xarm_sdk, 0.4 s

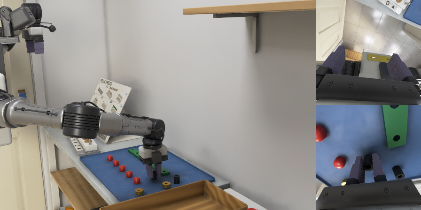R 477 -515 35, 1 0 -100, 96 -27 0, 20. L 309 140 468, 0 0 -100, 0 -100 0, 94. Base. Camera -292 -1592 596, 58 78 -22, 80 -60 -3
right.set_servo_cartesian([476.7, -515.4, 35.1, 179.7, -0.2, 74.4])
right.set_gripper_position(181)
left.set_servo_cartesian([309.2, 140.4, 468.3, 180.0, 0.0, 0.0])
left.set_gripper_position(850)
base.move(0.0, 0.0, 0.0)

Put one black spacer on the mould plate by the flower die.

right.set_servo_cartesian([481.1, -449.3, 70.9, 179.7, -0.2, 74.4])
right.set_gripper_position(0)
left.set_servo_cartesian([309.2, 140.3, 468.3, 180.0, 0.0, 0.0])
